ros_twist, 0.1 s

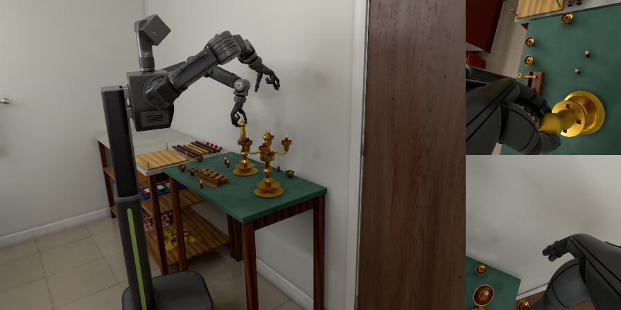R 561 -94 483, 0 0 -100, 100 0 0, 81, tips 13 -11 103, 20 89 104, 5 90 105, -8 34 56, -18 33 50. L 524 169 277, 37 -24 -90, 83 -35 44, 26, tips 13 -20 105, 20 -59 105, 5 -58 105, -8 -35 47, -18 -35 43. Base. Camera -88 -1663 695, 27 92 -29, 95 -30 -6

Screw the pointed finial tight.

right_twist: {linear: {x: 0.000, y: 0.000, z: 0.000}, angular: {x: 0.00, y: 0.00, z: 0.00}}
right_gripper: {position: 0.081}
right_thumb: {thumb_x: 0.000, thumb_y: 0.000, thumb_z: 0.000}
right_index: {index_x: 0.000, index_y: 0.000, index_z: 0.000}
right_middle: {middle_x: 0.000, middle_y: 0.000, middle_z: 0.000}
right_ring: {ring_x: 0.000, ring_y: 0.000, ring_z: 0.000}
right_little: {little_x: 0.000, little_y: 0.000, little_z: 0.000}
left_twist: {linear: {x: 0.003, y: -0.004, z: 0.009}, angular: {x: 0.00, y: 0.00, z: 1.11}}
left_gripper: {position: 0.013}
left_thumb: {thumb_x: -0.001, thumb_y: 0.061, thumb_z: 0.010}
left_index: {index_x: 0.000, index_y: -0.040, index_z: 0.010}
left_middle: {middle_x: 0.000, middle_y: -0.031, middle_z: 0.010}
left_ring: {ring_x: 0.001, ring_y: 0.009, ring_z: 0.003}
left_little: {little_x: 0.000, little_y: 0.000, little_z: 0.000}
cmd_vel: {linear: {x: 0.000, y: 0.000}, angular: {z: 0.00}}
